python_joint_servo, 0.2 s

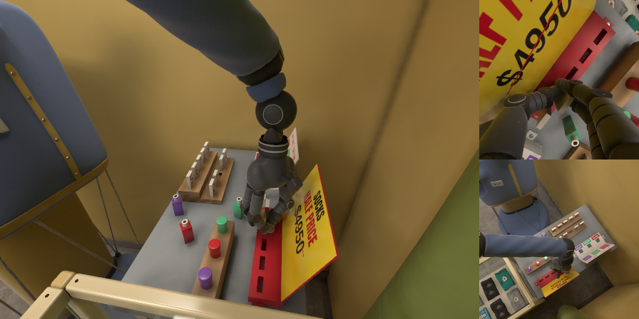R joints 120 -1 -125 97 -62 24 -41, 724 101 901, 3 -15 -99, -72 -69 9, 0, tips 0 -7 174, 15 2 174, -15 14 179. Torso joints 607. Camera 792 -250 1308, -30 78 -54, 94 35 -2
arm.servo_j([2.088, -0.014, -2.181, 1.698, -1.075, 0.422, -0.717])
arm.gripper.move(0.000)
arm.move_thumb(0.000, -0.007, 0.174)
arm.move_index(0.015, 0.002, 0.174)
arm.move_middle(-0.015, 0.014, 0.179)
torso.move(0.607)

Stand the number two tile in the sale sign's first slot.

arm.servo_j([2.087, -0.015, -2.181, 1.710, -1.071, 0.389, -0.696])
arm.move_thumb(0.000, 0.012, 0.164)
arm.move_index(0.015, -0.007, 0.170)
arm.move_middle(-0.015, -0.010, 0.168)
